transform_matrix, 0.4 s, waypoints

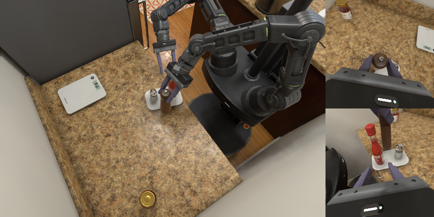R 374 -226 101, 26 74 -62, 95 -32 0, 59. L 489 -78 173, 56 6 -82, 10 -99 0, 47. Camera 722 275 958, -22 -35 -91, -85 53 0
right matrix: 0.199 0.946 0.256 0.374 0.585 -0.324 0.743 -0.226 0.786 0.002 -0.618 0.101; gripper: 0.059
left matrix: 0.819 0.104 0.564 0.489 0.085 -0.995 0.060 -0.078 0.568 -0.001 -0.823 0.173; gripper: 0.047

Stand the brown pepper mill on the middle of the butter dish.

right matrix: 0.205 0.942 0.267 0.374 0.585 -0.336 0.738 -0.226 0.785 0.005 -0.620 0.100
left matrix: 0.820 0.100 0.564 0.468 0.082 -0.995 0.057 -0.112 0.567 0.000 -0.824 0.169; gripper: 0.035
